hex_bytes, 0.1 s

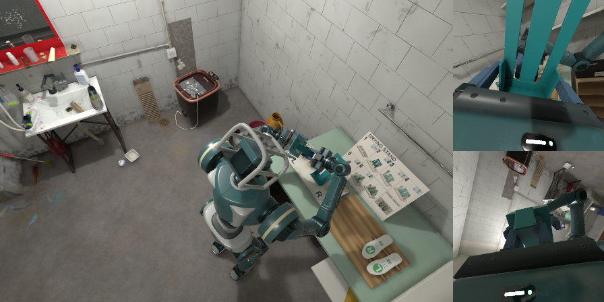R 412 1143 770, -61 35 71, -50 53 -69, 29. L 379 1131 785, 75 -11 -65, -50 54 -68, 108. Base. Camera 2292, 0 83 56, 100 0 0

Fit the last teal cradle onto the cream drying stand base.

800800800800800800FFF800800800800800800058800800800
